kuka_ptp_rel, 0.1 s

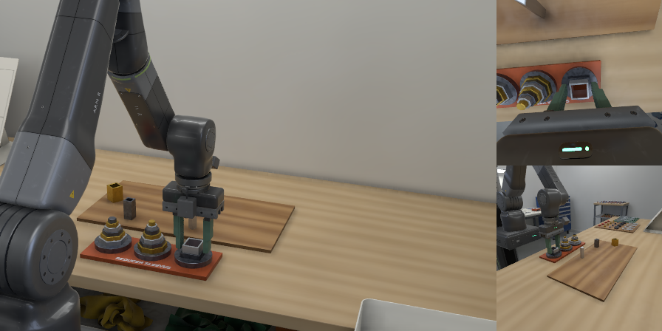R joints 3 43 100 0 37 -3, 490 -85 844, 0 0 -100, 0 -100 0, 46. Torso joints 461. Base. Camera -599 -496 1476, 90 25 -37, 28 -96 3

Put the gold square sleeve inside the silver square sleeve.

PTP_REL {A1 0.00, A2 -0.81, A3 -0.03, A4 0.00, A5 0.82, A6 0.00}
